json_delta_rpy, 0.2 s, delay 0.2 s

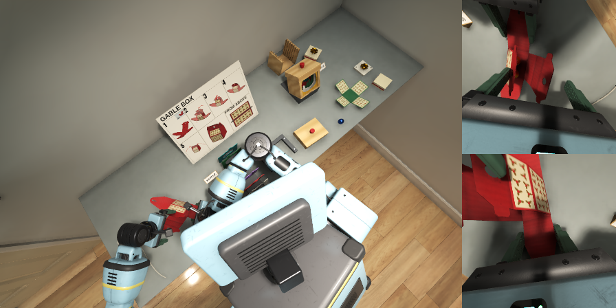R 472 92 821, 45 21 -87, 44 -90 1, 59. L 511 198 887, -10 -22 -97, -43 89 -16, 109. Base. Camera 290 -23 1807, 23 -19 -95, -76 -65 -6

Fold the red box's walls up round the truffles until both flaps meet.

{"right": {"grip": 0.51}, "left": {"position": {"x": 11.3, "y": -23.2, "z": 8.6}, "rotation": {"roll": 4.3, "pitch": 2.1, "yaw": 0.0}, "grip": 0.59}}
